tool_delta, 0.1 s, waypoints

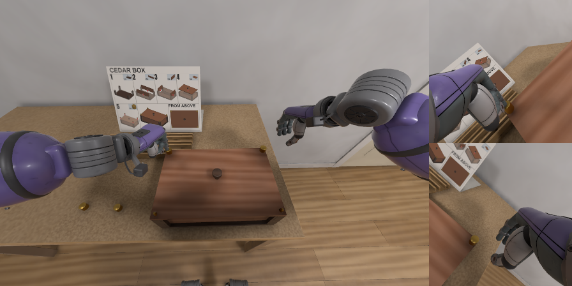R 221 324 309, 0 100 0, -19 0 98, 29, tips 15 25 124, 21 69 126, 4 68 125, -12 69 122. L -165 374 306, 9 96 28, -30 30 -91, 0, tips 21 -44 80, 18 -47 124, 6 -44 74, -10 -40 67. Base. Head 0 49. Camera 520, 0 75 66, 100 0 0

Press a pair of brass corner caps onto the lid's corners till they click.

R500499501500500501501t501500500i500500500m500500500r500500500 L500501502500500500500t500500500i500498501m500500500r500500500 B499500500 E501500
